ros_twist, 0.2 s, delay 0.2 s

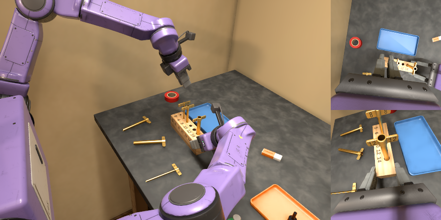R 595 86 43, -4 71 -70, 100 5 0, 50. L 607 241 186, 42 8 -90, 11 -99 -4, 13. Camera 220 -481 658, 32 74 -59, 91 -40 -1

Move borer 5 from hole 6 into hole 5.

right_twist: {linear: {x: 0.000, y: 0.000, z: 0.000}, angular: {x: 0.00, y: 0.00, z: 0.00}}
right_gripper: {position: 0.042}
left_twist: {linear: {x: -0.044, y: -0.025, z: 0.020}, angular: {x: -0.07, y: 0.17, z: -0.07}}
left_gripper: {position: 0.013}
